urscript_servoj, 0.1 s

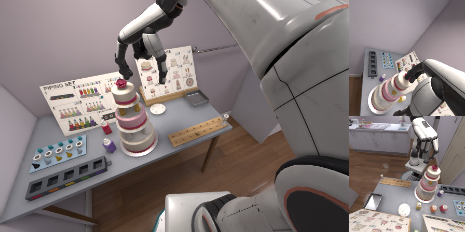R joints -15 -11 83 0 101 -84, 428 235 1238, 2 2 -100, 32 95 3, 101, tips 22 5 177, 33 127 178, 9 128 178, -14 57 94, -30 55 85. Torso joints 392. Base. Camera 22 154 1459, 70 -3 -72, -5 -100 0
servoj([-0.2690, -0.1866, 1.4545, -0.0036, 1.7648, -1.4703])
rq_move(66)
set_thumb([0.022, 0.005, 0.177])
set_index([0.033, 0.127, 0.178])
set_middle([0.009, 0.128, 0.178])
set_ring([-0.014, 0.057, 0.094])
set_little([-0.030, 0.055, 0.085])
set_torso([0.392])
set_base([0.000, 0.000, 0.0000])

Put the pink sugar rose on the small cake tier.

servoj([-0.1785, -0.2241, 1.4676, -0.0120, 1.8541, -1.5721])
set_thumb([0.022, 0.006, 0.177])
set_index([0.033, 0.128, 0.178])
set_little([-0.030, 0.055, 0.084])
